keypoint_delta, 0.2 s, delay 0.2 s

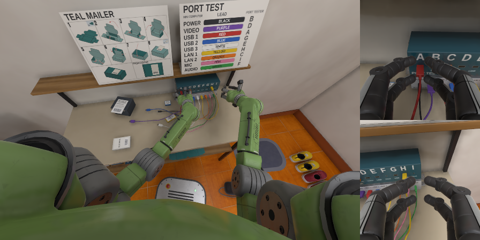R 291 538 543, -8 47 88, 100 0 8, 13, tips 18 -14 146, 18 15 146, -18 15 146, -18 -14 146. L 13 593 580, -17 35 92, 98 1 18, 13, tips 18 14 146, 18 -14 146, -18 -15 147, -18 15 147. Base. Camera 731, 0 85 52, 100 0 0

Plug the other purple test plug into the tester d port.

R500500499505499501496499501t500501500i500500500m500500500r500500501 L503461465500499500491499497t500500500i500500500m500500500r500500500 B500500500
